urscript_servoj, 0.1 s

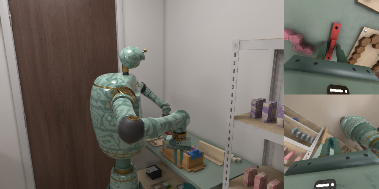R joints 63 83 -73 135 -132 101 125, 298 -341 230, 0 0 -100, -97 24 1, 13. L joints 43 76 -81 81 -111 57 -71, 325 544 26, 0 -1 -100, -87 -49 0, 30. Torso joints 440. Base. Camera 155 -1224 747, -2 98 -21, 100 2 -2
servoj([1.1067, 1.4534, -1.2724, 2.3537, -2.3017, 1.7556, 2.1743]) # right
rq_move(225) # right
servoj([0.7474, 1.3350, -1.4108, 1.4149, -1.9311, 0.9965, -1.2321]) # left
rq_move(186) # left
set_torso([0.440])
set_base([0.000, 0.000, 0.0000])

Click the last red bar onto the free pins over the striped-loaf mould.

servoj([1.1069, 1.4526, -1.2723, 2.3537, -2.3021, 1.7565, 2.1745]) # right
rq_move(255) # left
set_base([0.000, 0.000, -0.0003])
